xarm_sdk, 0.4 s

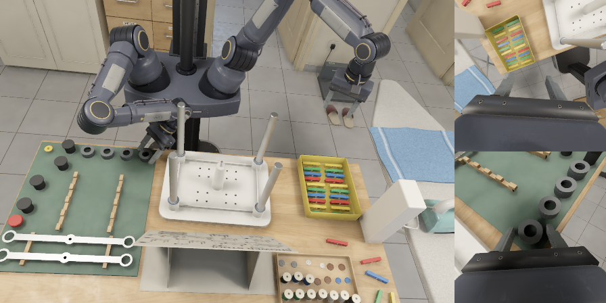R 333 -121 26, 46 -54 -71, -76 -65 1, 68. L 358 501 381, 0 0 -100, -44 -90 0, 66. Base. Camera 1086 65 1061, -61 10 -79, 0 99 13
right.set_servo_cartesian([333.2, -120.8, 26.1, 179.6, -44.9, -48.9])
right.set_gripper_position(522)
left.set_servo_cartesian([357.9, 500.6, 381.3, 179.8, -0.1, -26.1])
left.set_gripper_position(509)
base.move(0.0, 0.0, 0.0)

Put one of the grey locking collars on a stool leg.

right.set_servo_cartesian([333.9, -121.2, 26.5, 179.7, -44.7, -49.2])
right.set_gripper_position(252)
left.set_servo_cartesian([358.1, 500.4, 381.2, 179.9, -0.1, -26.1])
base.move(0.2, -0.1, 0.0)
